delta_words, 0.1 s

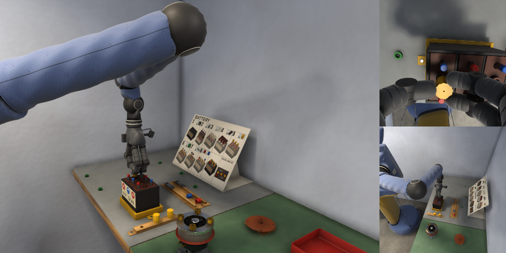R -207 425 1035, 1 100 -7, 56 -6 -83, 11, tips 0 -19 158, 15 14 160, -15 15 161. Base. Camera 558, 0 23 97, 100 -1 0

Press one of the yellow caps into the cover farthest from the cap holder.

R down 1 close 11t500506498i500494497m500492496
